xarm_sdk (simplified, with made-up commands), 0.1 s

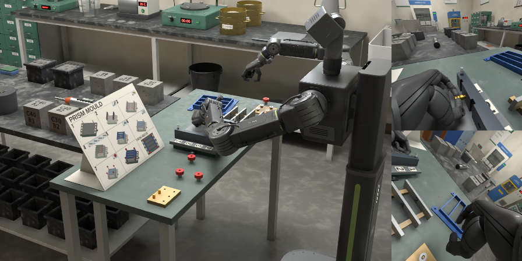R 533 -404 956, 0 0 -100, 97 26 0, 11, tips 14 23 91, 14 56 91, 6 37 63, -8 34 56, -18 32 50. L 612 -70 856, 1 -60 -80, -100 -2 0, 0, tips 14 -30 90, 15 -47 92, 5 -38 53, -9 -37 47, -19 -35 43. Base. Camera -426 1887 1815, 44 -80 -41, -88 -48 -1
right.set_servo_cartesian([532.7, -404.0, 956.2, -179.9, 0.1, 105.1])
right.set_gripper_position(112)
right.move_thumb(14.3, 23.1, 90.8)
right.move_index(14.4, 55.9, 91.3)
right.move_middle(5.6, 36.6, 62.5)
right.move_ring(-8.4, 33.8, 55.6)
right.move_little(-18.3, 32.4, 49.8)
left.set_servo_cartesian([611.8, -69.7, 855.5, 179.8, -37.1, -89.0])
left.set_gripper_position(0)
left.move_thumb(14.5, -29.9, 90.5)
left.move_index(15.4, -46.6, 92.0)
left.move_middle(5.3, -37.6, 53.0)
left.move_ring(-8.8, -36.5, 47.3)
left.move_little(-18.5, -35.3, 42.5)
base.move(0.0, 0.0, 0.0)

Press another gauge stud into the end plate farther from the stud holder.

right.set_servo_cartesian([532.8, -404.6, 955.8, -179.9, 0.0, 105.1])
right.set_gripper_position(118)
right.move_thumb(15.0, 22.8, 90.5)
right.move_index(14.3, 55.2, 91.9)
right.move_middle(5.6, 36.7, 61.8)
right.move_ring(-8.4, 33.9, 55.2)
right.move_little(-18.1, 32.4, 49.9)
left.set_servo_cartesian([610.5, -77.8, 855.6, 179.8, -37.0, -89.1])
left.set_gripper_position(2)
left.move_thumb(18.6, -50.7, 76.6)
left.move_index(20.1, -26.5, 76.0)
left.move_middle(5.4, -37.6, 53.1)
left.move_ring(-8.8, -36.7, 47.2)
left.move_little(-18.2, -35.3, 42.5)
base.move(0.1, 0.0, 0.0)
